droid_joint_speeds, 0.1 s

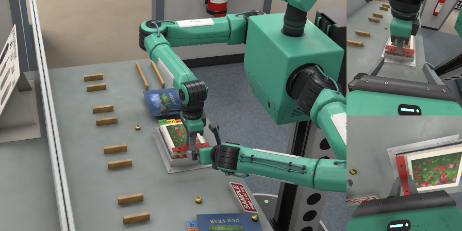R joints 91 4 -94 103 -90 86 99, 438 110 77, 0 0 -100, -1 -100 0, 20. L joints 107 80 -120 128 139 -44 107, 416 216 124, -1 -84 -54, -100 1 0, 110. Torso joints 624. Base. Camera 924 1451 1170, -25 -79 -57, -96 28 3

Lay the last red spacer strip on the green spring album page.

[-0.02, -0.03, -0.02, -0.03, -0.02, -0.01, 0.00, 1.00, 0.00, 0.00, 0.00, 0.00, 0.00, 0.00, 0.00, 0.00, 0.000, 0.000, 0.000, 0.00]
